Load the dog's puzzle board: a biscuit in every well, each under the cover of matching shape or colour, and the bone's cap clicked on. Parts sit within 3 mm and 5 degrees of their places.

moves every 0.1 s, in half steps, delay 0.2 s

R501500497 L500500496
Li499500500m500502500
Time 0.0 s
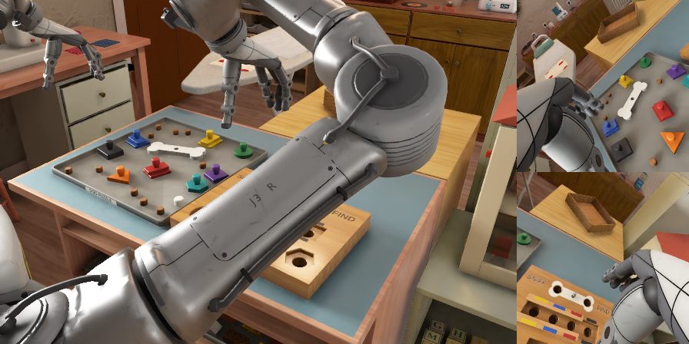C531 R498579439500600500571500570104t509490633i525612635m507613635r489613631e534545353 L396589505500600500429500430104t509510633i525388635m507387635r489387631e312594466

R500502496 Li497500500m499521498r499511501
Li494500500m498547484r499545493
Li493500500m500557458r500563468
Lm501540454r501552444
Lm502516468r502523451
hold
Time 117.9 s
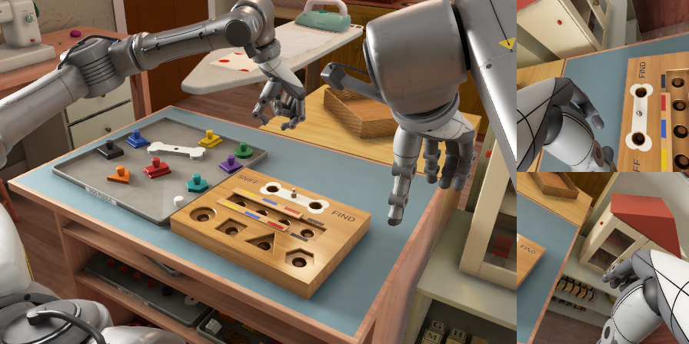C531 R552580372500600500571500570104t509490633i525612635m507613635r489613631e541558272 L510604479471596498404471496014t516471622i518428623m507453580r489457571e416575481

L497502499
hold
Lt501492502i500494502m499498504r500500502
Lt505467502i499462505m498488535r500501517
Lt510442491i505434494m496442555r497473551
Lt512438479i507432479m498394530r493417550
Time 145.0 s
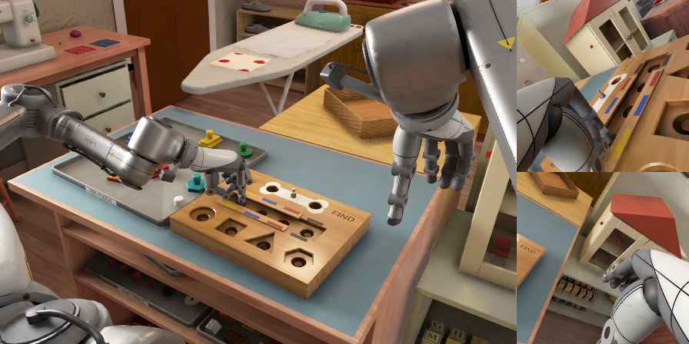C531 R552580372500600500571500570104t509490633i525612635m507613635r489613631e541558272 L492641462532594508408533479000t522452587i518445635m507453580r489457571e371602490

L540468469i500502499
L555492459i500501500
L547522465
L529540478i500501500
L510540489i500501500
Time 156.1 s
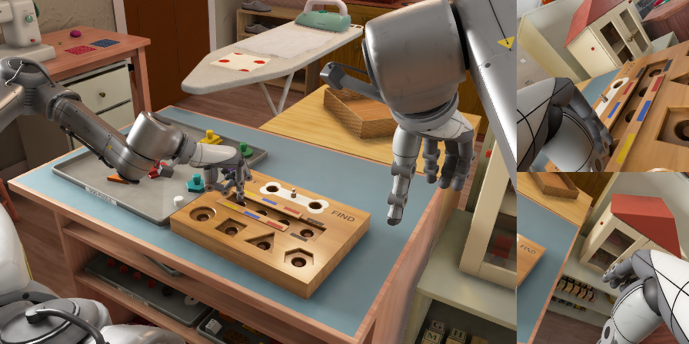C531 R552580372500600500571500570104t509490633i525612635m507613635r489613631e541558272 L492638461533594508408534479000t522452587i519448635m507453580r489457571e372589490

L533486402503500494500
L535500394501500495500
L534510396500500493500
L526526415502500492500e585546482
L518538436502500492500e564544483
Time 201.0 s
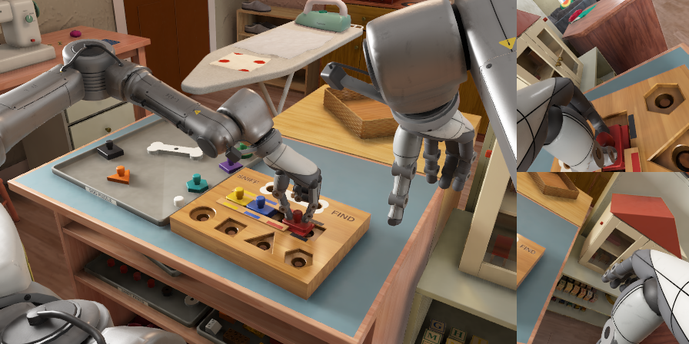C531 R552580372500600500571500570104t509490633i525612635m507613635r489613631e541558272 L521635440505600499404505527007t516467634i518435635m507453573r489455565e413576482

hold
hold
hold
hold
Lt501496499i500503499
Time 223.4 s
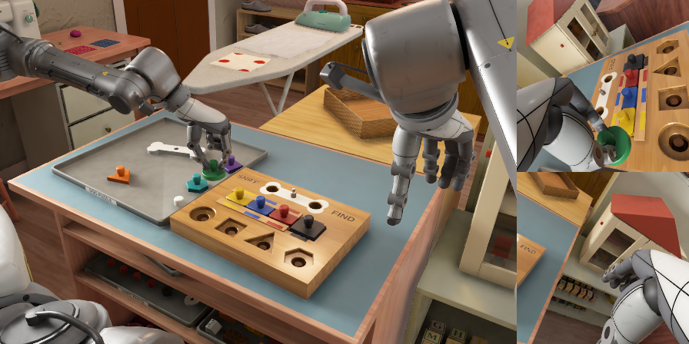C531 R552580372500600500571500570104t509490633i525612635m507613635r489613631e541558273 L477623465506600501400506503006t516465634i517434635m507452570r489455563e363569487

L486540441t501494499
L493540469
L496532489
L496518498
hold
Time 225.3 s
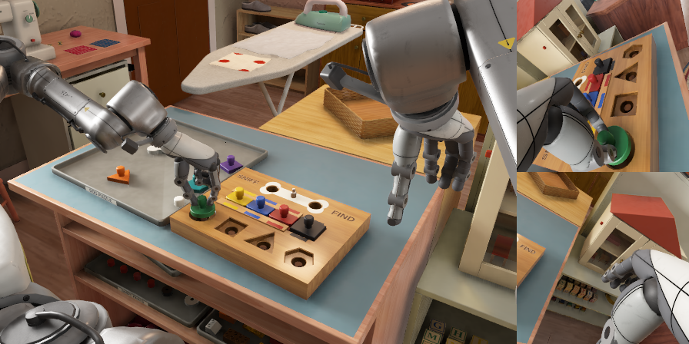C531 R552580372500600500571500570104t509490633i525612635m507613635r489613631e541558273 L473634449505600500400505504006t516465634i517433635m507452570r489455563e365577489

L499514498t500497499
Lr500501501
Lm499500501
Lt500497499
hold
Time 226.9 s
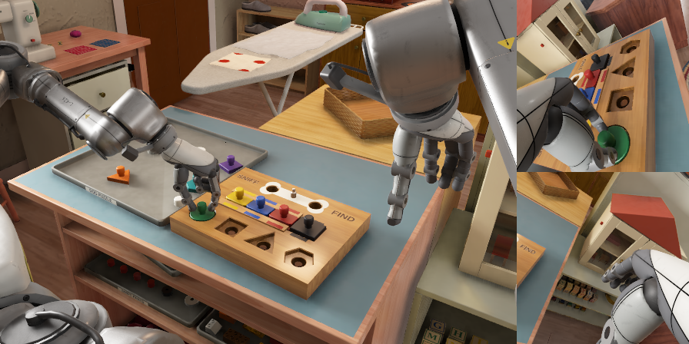C531 R552580372500600500571500570104t509490633i525612635m507613635r489613631e541558273 L473637449505600500400505504013t515469634i516428636m507453573r489456566e365579489

Lm500499504r500500502
Lt500501500
Li500501500r500500501
hold
hold
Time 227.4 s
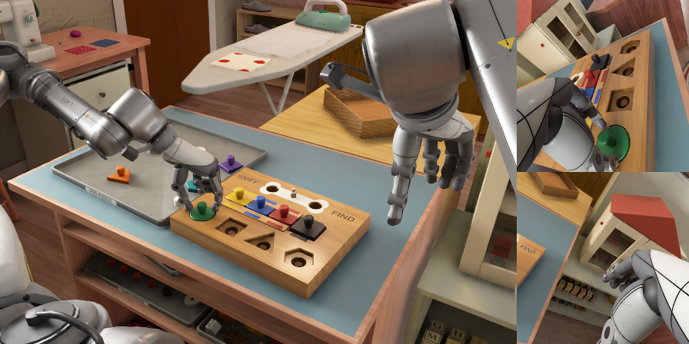C531 R552580372500600500571500570104t509490633i525612635m507613635r489613631e541558273 L473637449505600500400505504023t514476634i517421636m507453580r489457571e365579489

L497500499
L497498499
L499494498
L499484498
L499476503
L500466516500502500500
L504460535
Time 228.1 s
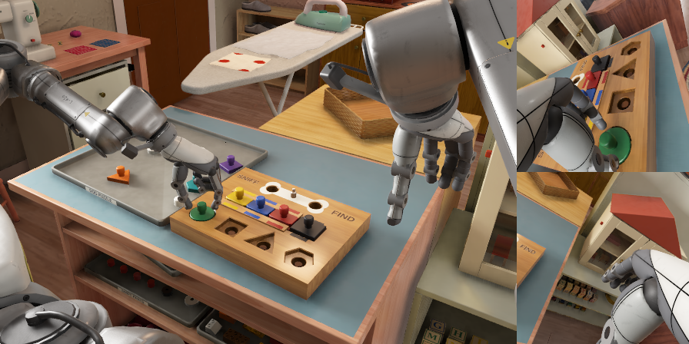C531 R552580372500600500571500570104t509490633i525612635m507613635r489613631e541558273 L473635449505600500400505504023t514476634i517422636m507453580r489456571e365578489

L512468563500504500500
L516482586500506500500e491470493
L516492598500506500500
L518496601502504499500
L517500599502504499500
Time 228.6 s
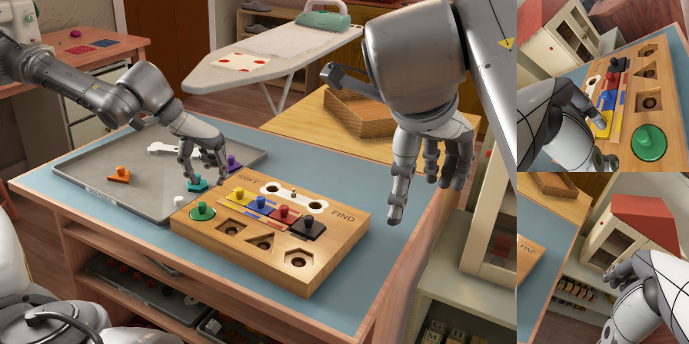C531 R552580372500600500571500570104t509490633i525612635m507613635r489613631e541558273 L475627462505600499400505507023t514476634i517422636m507453580r489456571e362571487

L517500599500506500500
L517502599500506500500
L518504598502506499500
L517510597
L517516592503504501500
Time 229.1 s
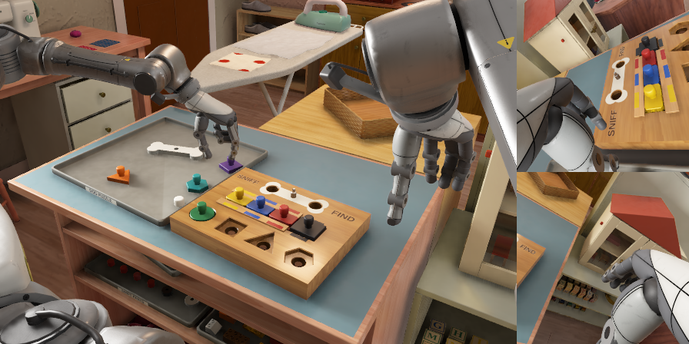C531 R552580372500600500571500570104t509490633i525612635m507613635r489613631e541558272 L481626489505600498401505512023t514476634i517422636m507453580r489456571e366571488

L513528578503506501500
L510534557502506499500e537522504
L504534530502504499500
L500526512
L497514502
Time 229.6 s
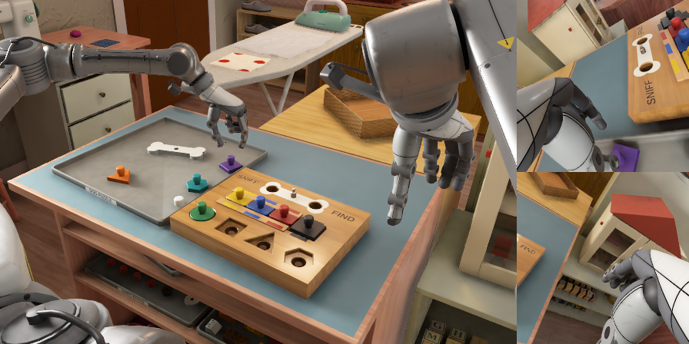C531 R552580373500600500571500570104t509490633i525612635m507613635r489613631e541558272 L485632511505600498402505517023t514476634i517422636m507453580r489456571e376578489

hold
L499502498
hold
L499502498500502500500
hold
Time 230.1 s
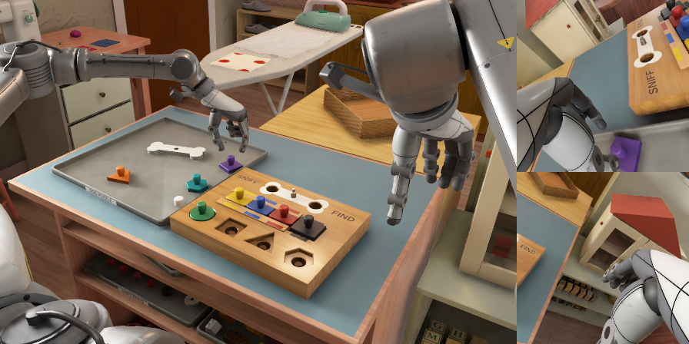C531 R552580372500600500571500570104t509490633i525612635m507613635r489613631e541558272 L485635513505600499402505518023t514476634i517422636m507453580r489456571e377579490

L499510498t501496500i500505500
L499526498t501495500i500506500
L499536498t501495500i500507499
L499536498t501496500
L499528498t500499500
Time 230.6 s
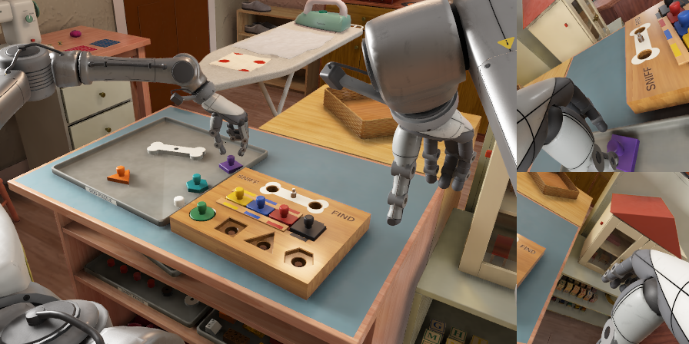C531 R552580372500600500571500570104t509490633i525612635m507613635r489613631e541558272 L485639513505600499402505519017t515473634i517427636m507453580r489456571e377581490

L496520498t500498499i500503499m500500498r500500498
L497510499t500498500i499501500m499500500r500500501
Lt500497500i500501500m499500500r500500499
L499502498t500498500m500500498r500500498
Lt500497500i500502500m500500497
Lm500500497r500500497
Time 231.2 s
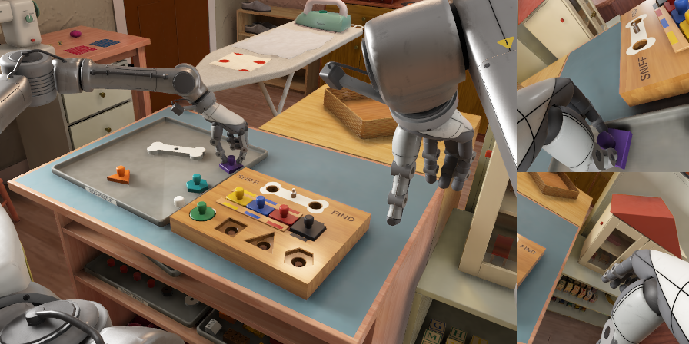C531 R552580372500600500571500570104t509490633i525612635m507613635r489613631e541558272 L485644513505600499402505519011t515469634i516431635m506453579r489456571e377584490

Li500502500m500500498r500499498
Lt500499500i500500501m500500504r500500503
Lt501496500i500503500
Li500499500
Lt500498500
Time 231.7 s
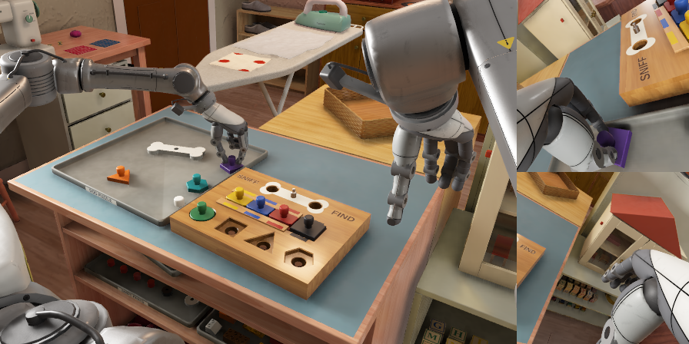C531 R552580372500600500571500570104t509490633i525612635m507613635r489613631e541558272 L485644513505600499402505519008t516467634i517432636m507453580r489456570e377584490

Lt500497499i501506499m500500499
Lt500495498i501509498m500500496r500500497
hold
Lt501494498m500500497r500500497
L499500498t500494499m500500497r500500497
L499494498i501506499m500500497r500500497
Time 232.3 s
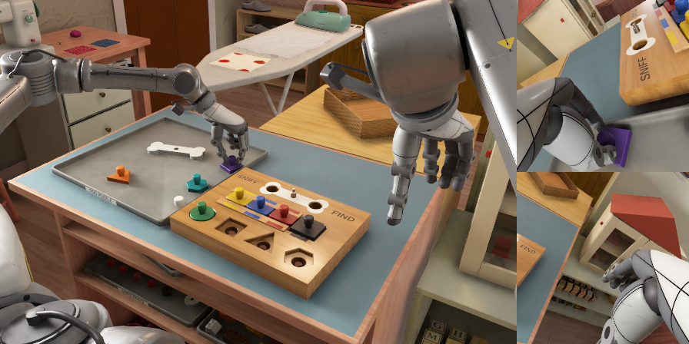C531 R552580372500600500571500570104t509490633i525612635m507613635r489613631e541558272 L485644513505600499402505519006t516466634i517434635m507453577r489456569e377584490

L499484498m500500497r500500497
L497464499500498500500t501493498m500500497r500499498
L499446494500496500500e501470497
L499430475500494500500e495458496
L502426452500492500500m500500498r500499499e486450492
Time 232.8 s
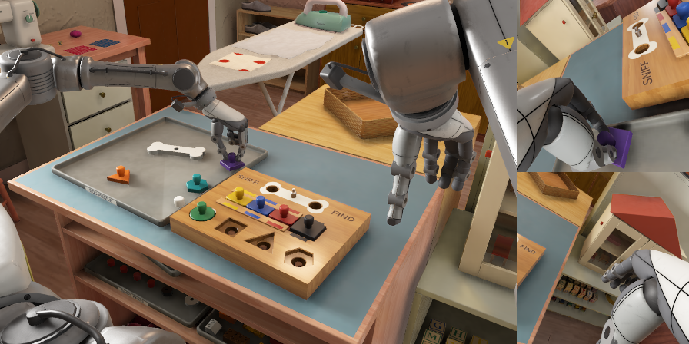C531 R552580373500600500571500570104t509490633i525612635m507613635r489613631e541558272 L486640513505600499402505518007t516466634i517434636m507452573r489456564e377582490

L502440429500490500500
L503460410500490500500
L504478400500490500500
L505490397500492500500
L504498396500492500500
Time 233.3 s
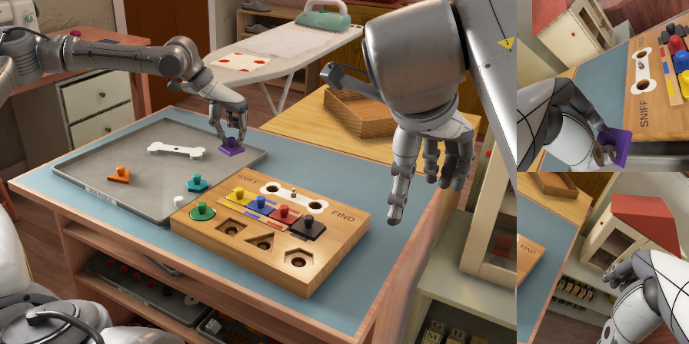C531 R552580372500600500571500570104t509490633i525612635m507613635r489613631e541558272 L486624499505600500401505510006t516466634i517434636m507452570r489455563e372571488

L504502396499490498500
L504502396497490499500
L504502396498490501500
L503504398498490501500
L505506397499490498500e542500501
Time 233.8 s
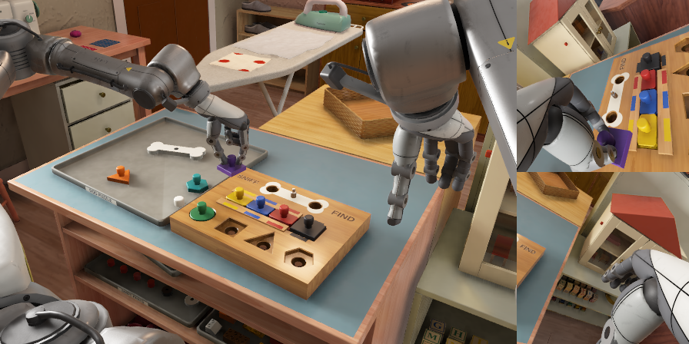C531 R552580372500600500571500570104t509490633i525612635m507613635r489613631e541558273 L488622471505600500400505502006t516466634i517434636m507452570r489455563e373568488

L504510396499490498500
L502516401498492501500
L500530426498492501500
L500540453500492500500
L498538478
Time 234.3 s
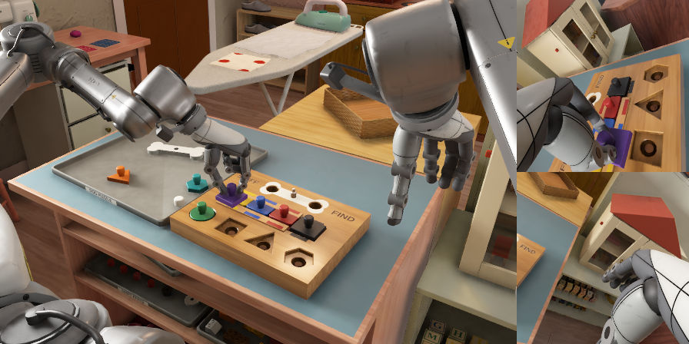C531 R552580372500600500571500570104t509490633i525612635m507613635r489613631e541558272 L489624443505600501400505493006t516466634i517434636m507452570r489455563e385570488

L499528494
L497514499
L497506499
hold
hold
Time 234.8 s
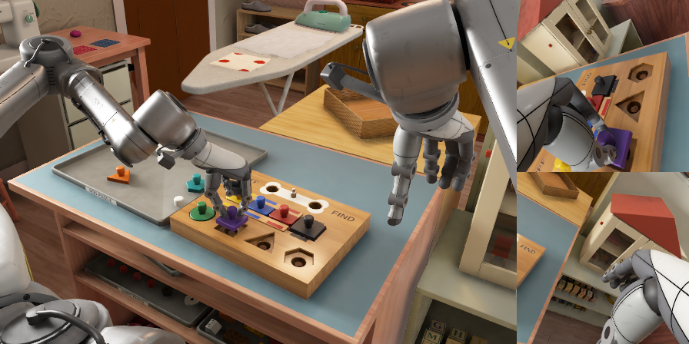C531 R552580372500600500571500570104t509490633i525612635m507613635r489613631e541558272 L489632437505600501401505489006t516466634i517434636m507452570r489455563e390576488

L496510500t501495499i500506498
L494518501t501496499i500505498m500500501
L494520501499498498500r500500501
L496518500t501496499i500504499m500500502
L497514499500500500500r500501501
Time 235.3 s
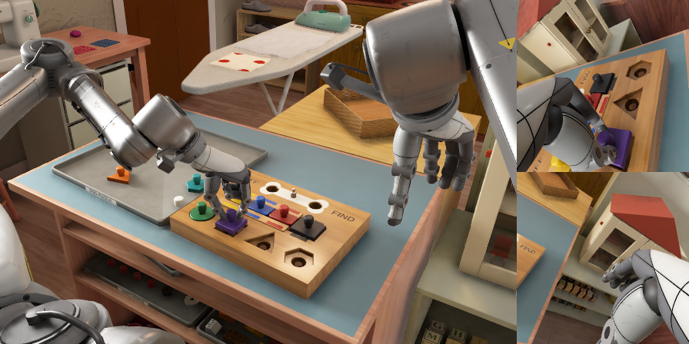C531 R552580372500600500571500570104t509490633i525612635m507613635r489613631e541558272 L489634437505600501401505489007t516466634i517434635m507452571r489455563e390578489

L498512501t501496499m500500502r500501501
hold
L497504499i500504499r500500501
Lr500500501
Lm500500501
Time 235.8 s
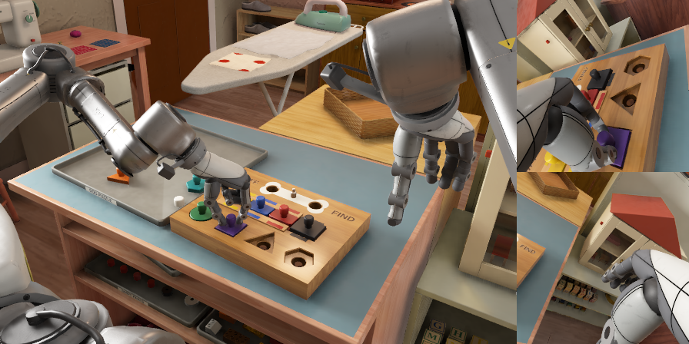C531 R552580372500600500571500570104t509490633i525612635m507613635r489613631e541558272 L489637437505600501401505489007t516466634i517434636m507452573r489455565e390581489

Lt501498499i501503499
Lt500499500i500501500
Lt500501500i500499500m500500499
hold
Lt500501500i500499500
Lt500501500i500499500
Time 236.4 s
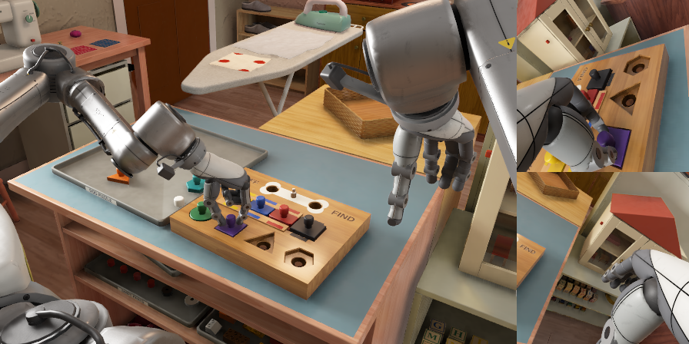C531 R552580372500600500571500570104t509490633i525612635m507613635r489613631e541558272 L489637437505600501401505489009t516468634i517432636m507452573r489455565e390581489

Lt499503500i499497500
Lt499506500i499493500m500500502r500500501
Lt499509500i500490500m500501504r500501503
Lt499506500r500501504
Lm499501504r500501504
Lm499500503
hold
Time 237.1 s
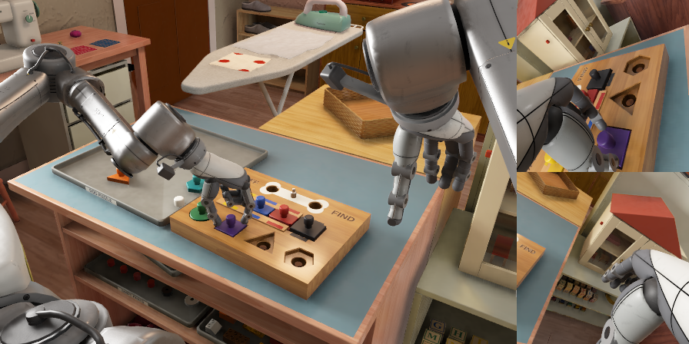C531 R552580372500600500571500570104t509490633i525612635m507613635r489613631e541558272 L489637437505600501401505489022t514476634i517422636m507453577r489457569e390581489

Lr500500501
L497498499m500499501
L497496499
L498494501
L498486501
L496474500
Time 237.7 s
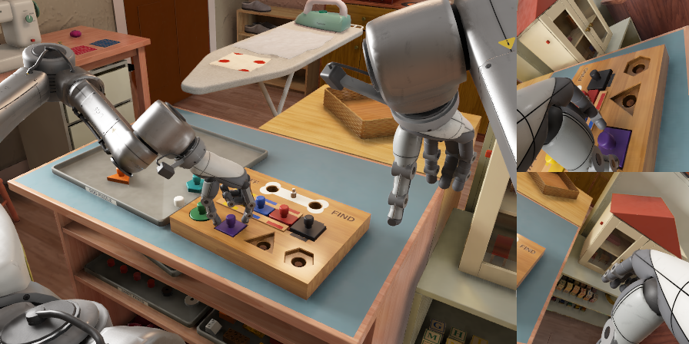C531 R552580372500600500571500570104t509490633i525612635m507613635r489613631e541558272 L489636437505600501401505489024t514477634i517421636m506453580r489457571e390580489

L483464510e476460498
L466458525500498500500e452456498
L443468545500496500500e418466499
L424482561500496500500e395476495
L416492570500496500500e382480488
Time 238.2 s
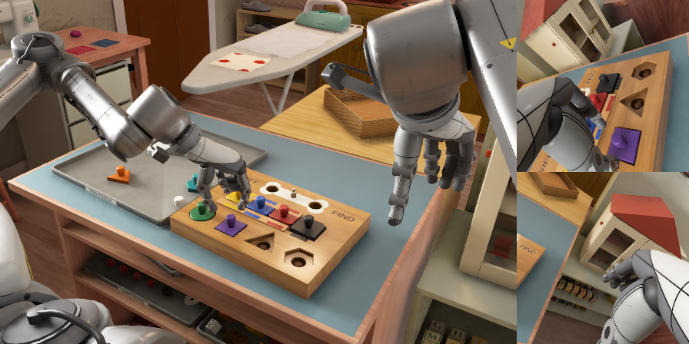C531 R552580372500600500571500570104t509490633i525612635m507613635r489613631e541558272 L486629440505600501401505488024t514477634i517421636m506453580r489457571e384573489

L419498567500496500500e387480481
L435502552
L457502537501498502500
L468502528e463460480
L467502527498498501500e466430469
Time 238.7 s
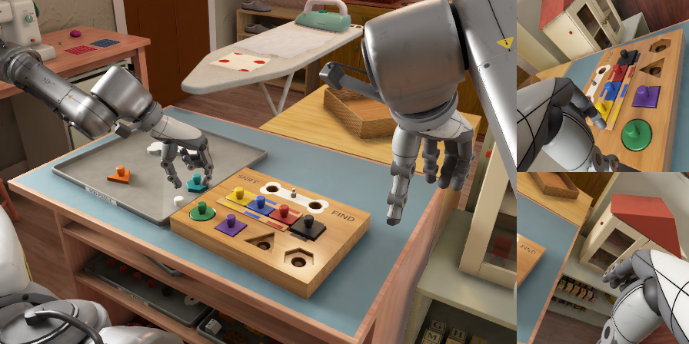C531 R552580372500600500571500570104t509490633i525612635m507613635r489613631e541558272 L466626456506600501401506485024t514477634i517421636m506453580r489457571e355569485

L458500532500496500500e458432464
L441500546500496500500e436466463
L424500561500496500500e417494461
L415502569500496500500e415506457
L413502570501494502500
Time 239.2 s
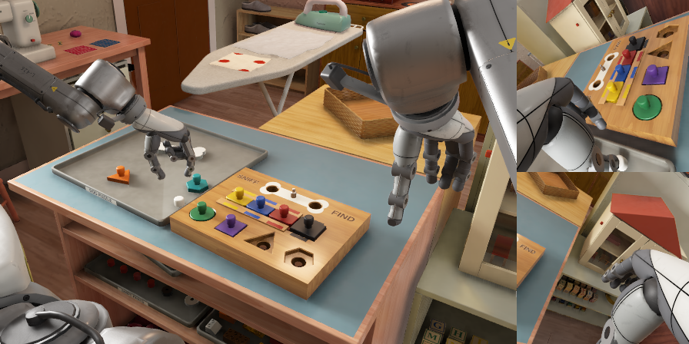C531 R552580372500600500571500570104t509490633i525612635m507613635r489613631e541558273 L455626466506600501402506482024t514477634i517421636m506453580r489457571e342557477

L417504568501494502500
L419506567
L420510568501496502500
L422518565501494502500
L435528552
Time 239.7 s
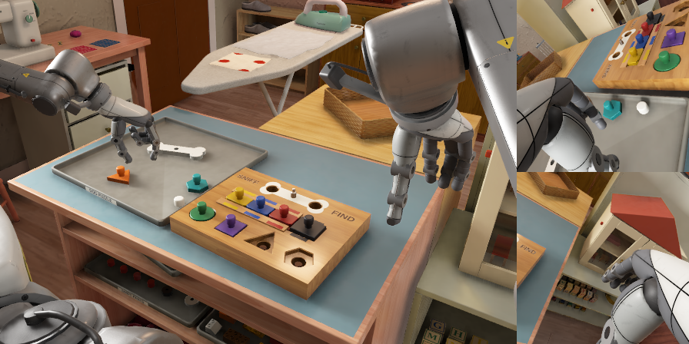C531 R552580372500600500571500570104t509490633i525612635m507613635r489613631e541558273 L431627487506600501403506478024t514477634i517421636m506453580r489457571e316561463

L452534537501496502500
L474534520
L490526506500498500500
L497514499
L499504498
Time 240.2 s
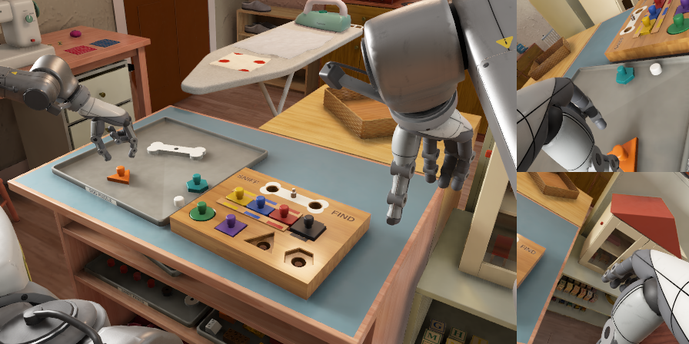C531 R552580373500600500571500570104t509490633i525612635m507613635r489613631e541558273 L418634497505600501403506475024t514477634i517421636m506453580r489457571e312563459

hold
hold
L502518499t500498500i499503500
L503536501t501495500i500506500
L502540499t501495500i500506500
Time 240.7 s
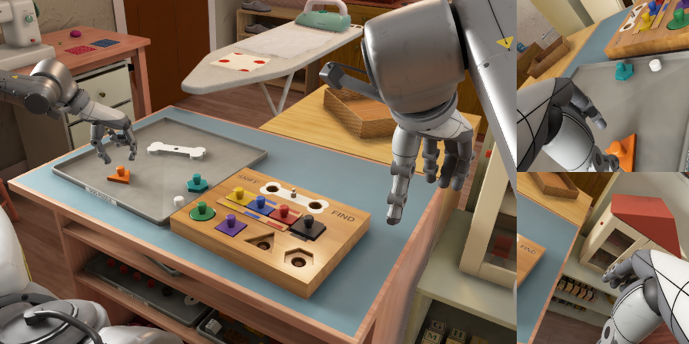C531 R552580372500600500571500570104t509490633i525612635m507613635r489613631e541558273 L418635498506600501404506474024t514477634i517421636m506453580r489457571e312563459

L499534498t501495500i500507500
L499524498t501496500
L499514498i500505499m500500499r500500499
Lt500500501i500501499m500500501r500499500
Lt500499500r500500501
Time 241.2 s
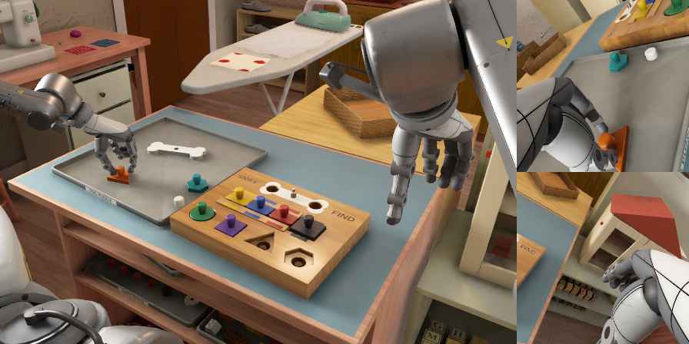C531 R552580373500600500571500570104t509490633i525612635m507613635r489613631e541558273 L418644498505600501404506474012t515470634i517430636m507453580r489457571e314564462

Lm500500501r500500501
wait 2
Lt500499500i499499500
Lt501496500i500502500
Lt501495500i500503500
hold
Lt500500499i500499500
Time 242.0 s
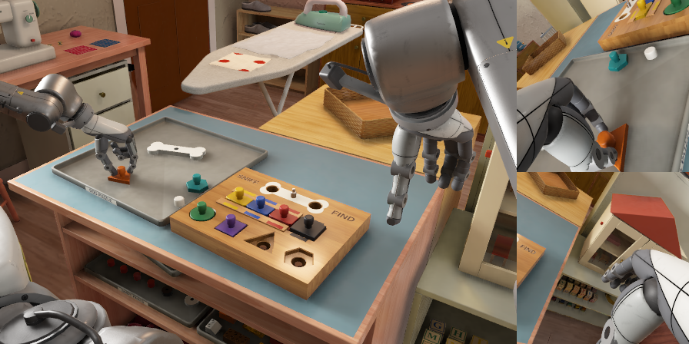C531 R552580372500600500571500570104t509490633i525612635m507613635r489613631e541558273 L418644498505600501404505474010t516467634i516431635m507453581r489457572e314564462

Lt500496499i500504499m500500498r500500498
Lt500495498i501506498m500500496r500500497
Lt500495499r500500497
Lt500495499m500500497r500500497
L499496498t500495499i500504499m500500497r500500497
L499490498t500495499m500500497r500500497
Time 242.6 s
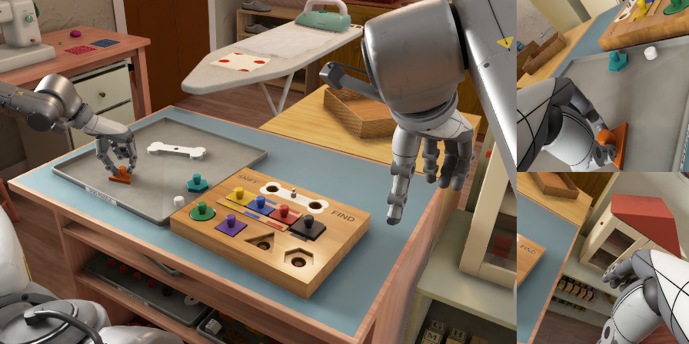C531 R552580373500600500571500570104t509490633i525612635m507613635r489613631e541558273 L418644498505600501404506474006t516465634i517433635m507453577r489457569e314564462

L501472497t500495499m500500497r500500497
L502454496t500495499m500500497r500499497
L512436486501502502500
L529424474501506502500
L549434457500508500500t500495499i501505499m500500498r500499499
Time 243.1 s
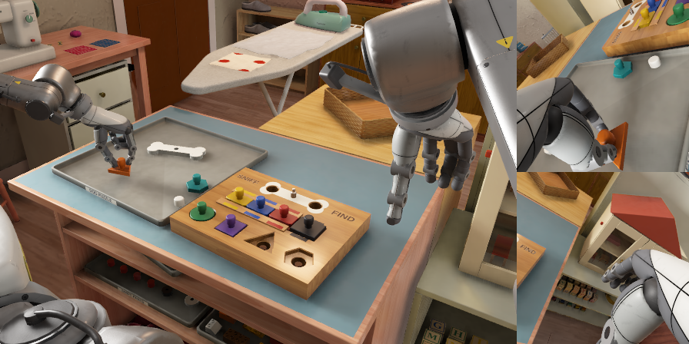C531 R552580373500600500571500570104t509490633i525612635m507613635r489613631e541558273 L418636498505600501404506474006t516464634i517433635m507452572r489456564e313563460

L568454442498508501500
L578474435498506501500
L581490433500506500500t500494499e564478541
L580498432499508498500e571476542
L579498430501508497500e577478540
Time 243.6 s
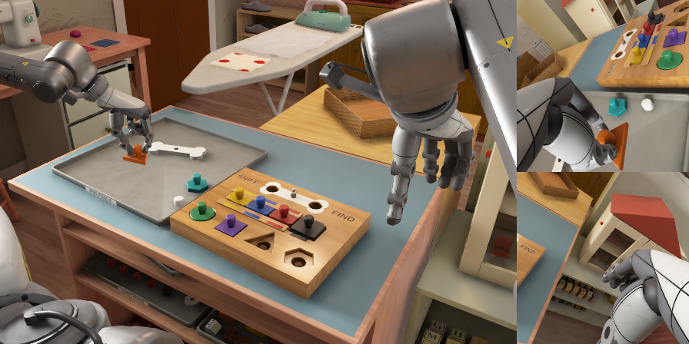C531 R552580373500600500571500570104t509490633i525612635m507613635r489613631e541558273 L435623484504600501402504480006t516464634i517433635m507452570r489455562e320560465

L579502430499508498500
L582502431499508498500
L580504432499508498500
L579502430500508500500
L579502430501506497500e605488524
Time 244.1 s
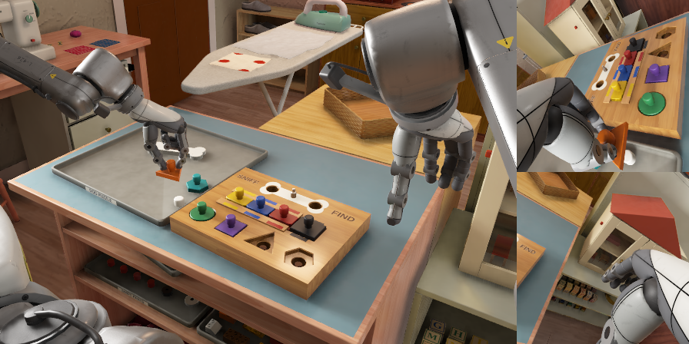C531 R552580372500600500571500570104t509490633i525612635m507613635r489613631e541558273 L457622466505600501401505488006t516464635i517432635m507452570r489455562e341555476

L580502432501506497500
L579502433499508498500
L580500432499508498500
L579502433499508498500
L579502433499508498500e611496491
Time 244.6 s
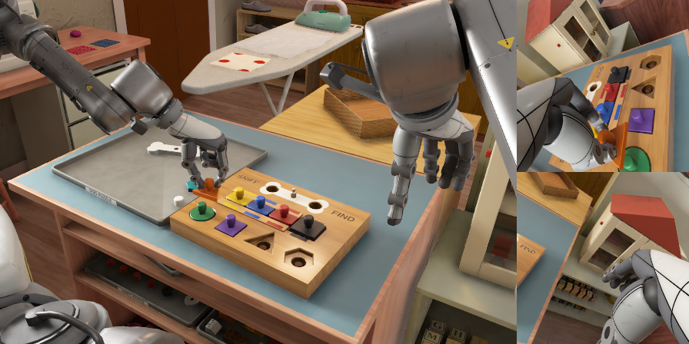C531 R552580372500600500571500570104t509490633i525612635m507613635r489613631e541558273 L479623447504600500400504494006t516464635i517432635m507452570r489455562e370553483

L579508433501506497500e609496484
L579512433501506497500
L565524445499508498500
L545536462499508498500
L521538481
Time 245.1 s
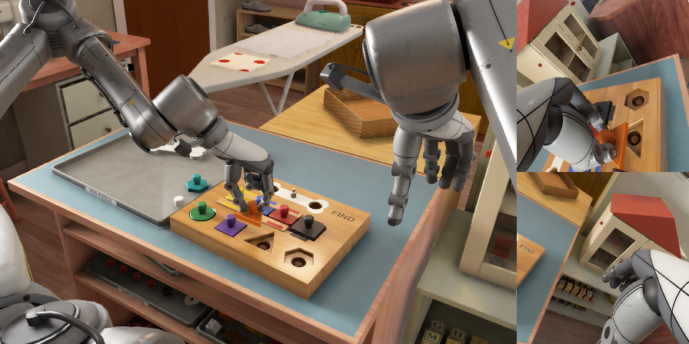C531 R552580372500600500571500570104t509490633i525612635m507613635r489613631e541558273 L501625429504600500400504501006t516464635i517432635m507452570r489455562e400553480

L504532495
L497520499
hold
hold
L493510504
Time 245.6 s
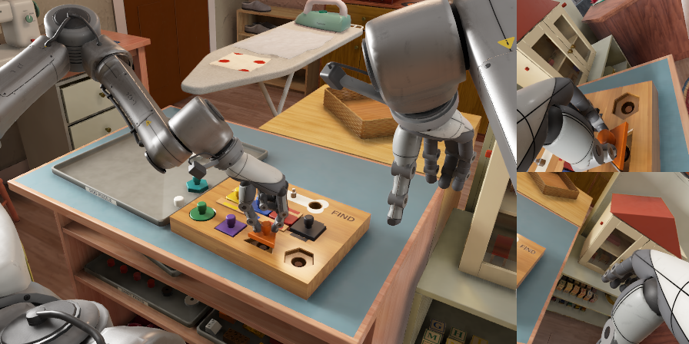C531 R552580372500600500571500570104t509490633i525612635m507613635r489613631e541558273 L506632425505600500400505504006t516464635i517432635m507452570r489455562e410560480

L490520506t500495498
L491522505t500496498i500504499m500500501r500500501
L495516503t500496498m500500502
L497514499t500496499i500503499r500500502
L497512499t500496499m500500502
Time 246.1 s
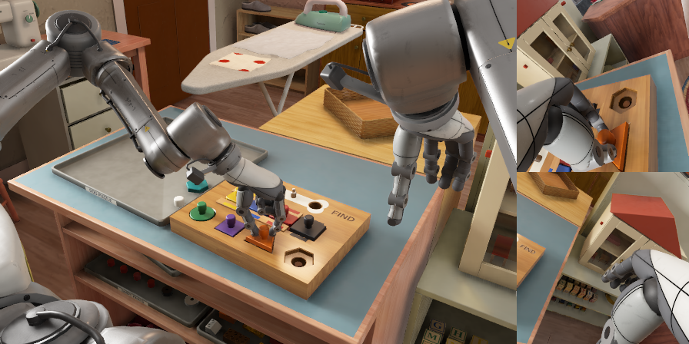C531 R552580372500600500571500570104t509490633i525612635m507613635r489613631e541558272 L505635426505600500400505504006t516464634i517432635m507452571r489455563e409563481

Lt500497499
Lt500497499r500501501
Lt500497500m500500501
Lt500497500
Lt500498500i500503500
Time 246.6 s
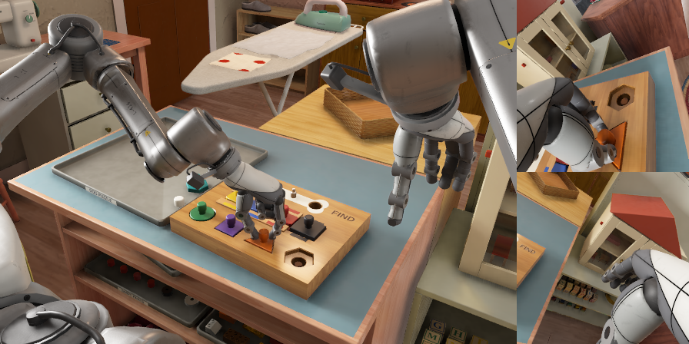C531 R552580372500600500571500570104t509490633i525612635m507613635r489613631e541558272 L505637426505600500400505504006t516464634i516432635m507453573r489455565e409565481

Lt500499499i500501500
Lt500500499i500500499m500500499
Lt500501500i500499500
Lt500501500i500499500
Lt500501500i500498500
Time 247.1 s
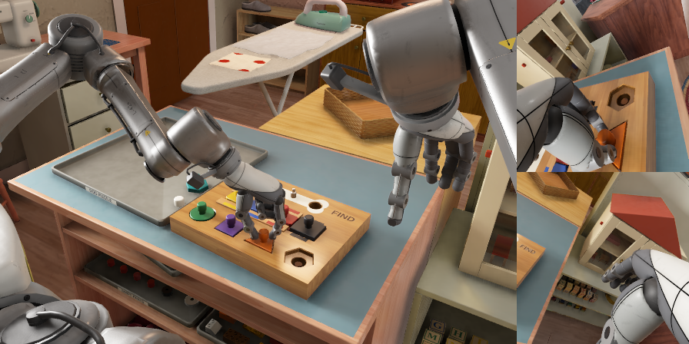C531 R552580372500600500571500570104t509490633i525612635m507613635r489613631e541558272 L505637426505600500400505504007t516465634i516431635m507453573r489456565e409565481

Lt500503500i500497500
Lt499508500i500493500m500500502r500500502
Lt499509500i500493500m500499504r500501504
Lt499507500r500501504
Lm499500505r500500503
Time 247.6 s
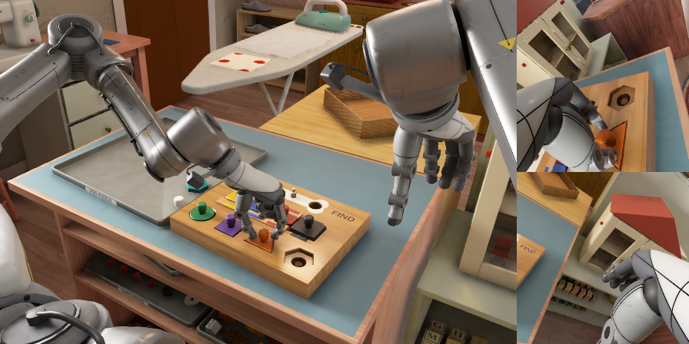C531 R552580372500600500571500570104t509490633i525612635m507613635r489613631e541558272 L505637426505600500400505504016t515471634i517426635m507453574r489456566e409565481

Lt500502500r500500502
Lm500501503
Lr500500501
L498500501m500500501
L498498501
L497492499
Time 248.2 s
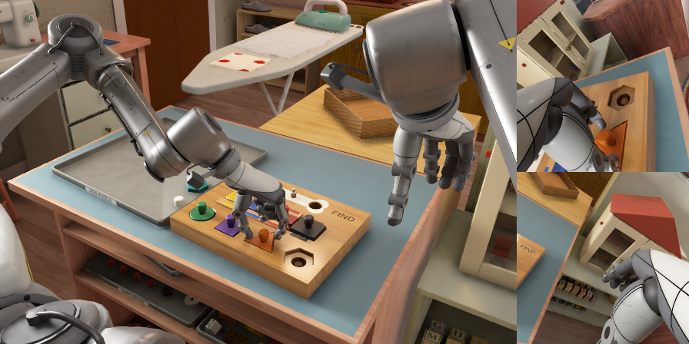C531 R552580372500600500571500570104t509490633i525612635m507613635r489613631e541558272 L505637426505600500400505504023t514476634i517422635m507453580r489456571e409565481

L497482499
L497474502e493466492
L487464517500498500500
L473458537500494500500
L456468563500490500500
